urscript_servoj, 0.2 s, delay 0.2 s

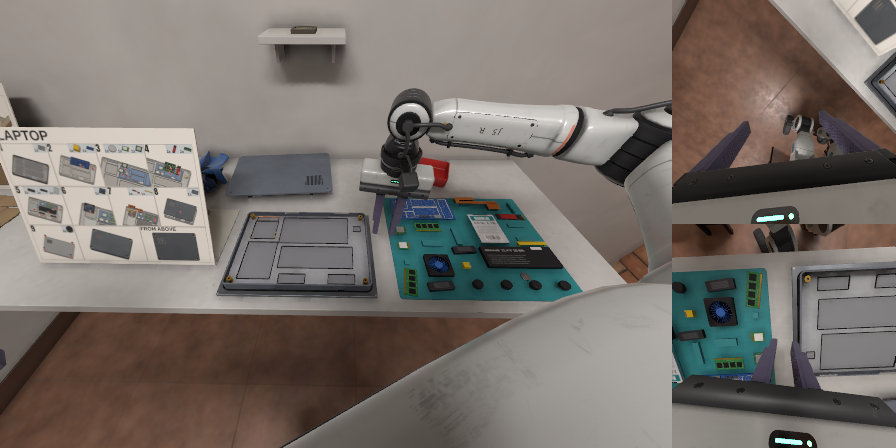R joints 90 60 -90 110 -90 90 -94, 429 -283 868, 0 0 -100, 59 81 0, 26. L joints 112 79 -86 126 -71 108 -106, 320 340 997, 0 0 -100, 42 -91 0, 128. Torso joints 303. Base. Head -24 47. Camera 143 -32 1272, 62 -28 -73, -41 -91 0
servoj([1.5641, 1.0542, -1.5650, 1.9265, -1.5737, 1.5685, -1.6429]) # right
rq_move(204) # right
servoj([1.9469, 1.3845, -1.4954, 2.1918, -1.2446, 1.8872, -1.8475]) # left
rq_move(0) # left
set_torso([0.303])
set_base([0.000, 0.000, 0.0000])
set_head([-0.4198, 0.8190])

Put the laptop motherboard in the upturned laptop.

servoj([1.5654, 1.2302, -1.5742, 1.7924, -1.5765, 1.5656, -1.2314]) # right
servoj([1.9412, 1.3871, -1.4995, 2.1957, -1.2515, 1.8804, -1.8485]) # left
set_torso([0.306])
set_base([0.000, 0.000, -0.0004])
